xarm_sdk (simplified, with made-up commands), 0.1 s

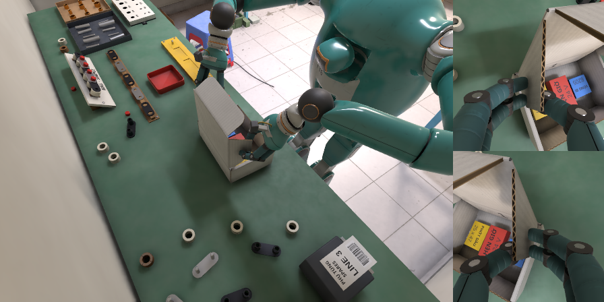R 547 -115 157, 44 36 -82, 41 -90 -17, 0, tips 0 -9 145, 12 6 146, -12 6 145. L 546 122 157, 45 -36 -82, -37 -91 19, 0, tips 0 8 145, 12 -7 146, -12 -7 146. Base. Camera 792 466 751, -27 -51 -82, -88 48 -1
right.set_servo_cartesian([546.8, -114.6, 157.4, -168.0, -33.1, 17.8])
right.set_gripper_position(0)
right.move_thumb(0.0, -8.9, 145.0)
right.move_index(11.5, 6.3, 145.6)
right.move_middle(-11.5, 5.9, 145.4)
left.set_servo_cartesian([546.1, 122.0, 157.4, 166.8, -32.8, -15.1])
left.set_gripper_position(0)
left.move_thumb(0.0, 7.6, 145.2)
left.move_index(11.5, -7.4, 146.4)
left.move_middle(-11.5, -7.3, 145.7)
base.move(0.0, 0.0, 0.0)

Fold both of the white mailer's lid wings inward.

right.set_servo_cartesian([546.1, -102.9, 156.6, -163.7, -33.5, 5.0])
right.move_thumb(0.0, 6.2, 138.1)
right.move_index(11.5, -3.7, 141.1)
right.move_middle(-11.5, -6.1, 140.3)
left.set_servo_cartesian([544.3, 109.9, 156.6, 162.5, -32.6, -2.7])
left.move_thumb(0.0, -7.8, 137.1)
left.move_index(11.5, 5.1, 140.7)
left.move_middle(-11.5, 3.6, 140.7)
base.move(0.0, 0.1, 0.0)
